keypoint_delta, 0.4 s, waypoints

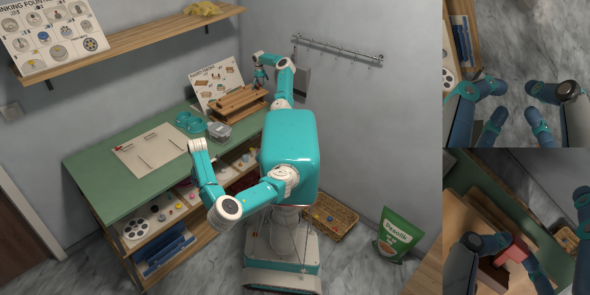R 204 1031 1934, 8 99 10, 65 3 -76, 17, tips 0 -15 123, 76 0 122, 0 15 123, -75 0 122. L -143 929 877, 0 100 1, 100 0 -9, 29, tips 0 21 123, 21 0 123, 0 -21 123, -21 0 123. Base. Camera 1167, -5 64 77, 100 7 0

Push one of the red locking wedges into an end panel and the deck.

R499500499498503478478502501t500512494i500500500m500486493r499500500 L500500500505500499496500500t500500500i500500500m500500500r499500500 B500500500
